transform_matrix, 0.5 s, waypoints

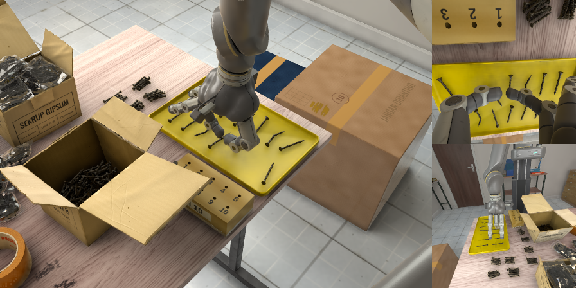R 643 -171 777, 10 -2 -99, 99 14 10, 6, tips 0 -16 158, 30 122 159, 0 14 160, -30 125 157. Camera 107 292 1487, 54 -44 -72, -61 -79 4
matrix: -0.135 0.985 0.104 0.643 0.990 0.137 -0.018 -0.171 -0.032 0.101 -0.994 0.777; gripper: 0.006; thumb: 0.000 -0.016 0.158; index: 0.030 0.122 0.159; middle: 0.000 0.014 0.160; ring: -0.030 0.125 0.157

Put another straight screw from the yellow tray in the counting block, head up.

matrix: -0.135 0.985 0.106 0.656 0.990 0.137 -0.019 -0.154 -0.034 0.102 -0.994 0.757; thumb: 0.000 -0.015 0.158; index: 0.030 0.125 0.157; middle: 0.000 0.013 0.160; ring: -0.030 0.124 0.157
